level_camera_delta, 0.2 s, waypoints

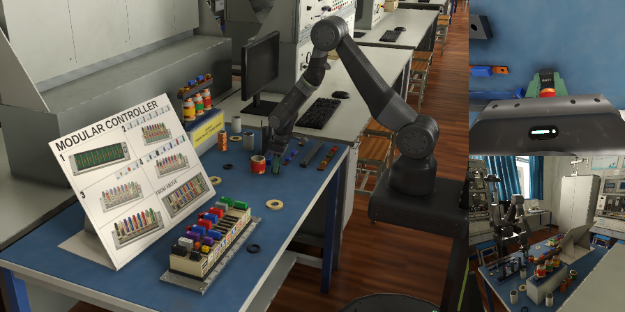R 155 862 1800, -13 99 4, -29 0 -96, 26. Base. Camera 886, 0 41 91, 100 1 0

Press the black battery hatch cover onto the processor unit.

R500465500500500500474 B500500500
